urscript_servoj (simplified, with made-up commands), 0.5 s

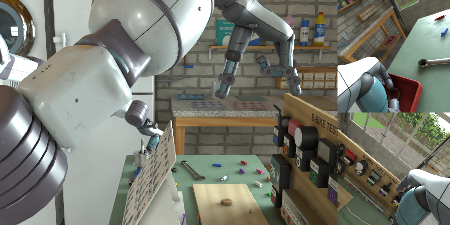R joints 92 61 -44 108 -112 95 -144, 694 -367 473, 0 0 -100, 100 0 0, 85, tips 21 -14 152, 22 129 153, 8 54 94. L joints 67 74 -73 91 41 -54 76, 674 633 8, -1 0 -100, -76 -65 1, 17, tips 24 -31 134, 26 -82 136, 9 -55 79. Torso joints 521. Base. Camera 389 -1052 584, 19 96 -21, 98 -19 1
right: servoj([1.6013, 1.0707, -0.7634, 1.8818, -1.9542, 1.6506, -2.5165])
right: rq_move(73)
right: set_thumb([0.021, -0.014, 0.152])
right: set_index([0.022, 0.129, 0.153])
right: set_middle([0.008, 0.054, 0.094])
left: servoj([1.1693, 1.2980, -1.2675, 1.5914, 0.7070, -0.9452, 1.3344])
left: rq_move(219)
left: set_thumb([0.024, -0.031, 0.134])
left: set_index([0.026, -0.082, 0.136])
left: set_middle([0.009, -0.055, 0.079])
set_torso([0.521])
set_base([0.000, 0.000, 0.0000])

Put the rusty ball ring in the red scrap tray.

right: servoj([1.5539, 1.0354, -0.7922, 1.8928, -1.9768, 1.5924, -2.5405])
right: rq_move(120)
right: set_thumb([0.022, 0.000, 0.153])
right: set_index([0.022, 0.108, 0.154])
left: servoj([1.1697, 1.2986, -1.2671, 1.5927, 0.7070, -0.9464, 1.3342])
left: rq_move(215)
left: set_thumb([0.024, -0.030, 0.134])
left: set_index([0.026, -0.083, 0.136])
set_base([0.000, 0.000, -0.0002])
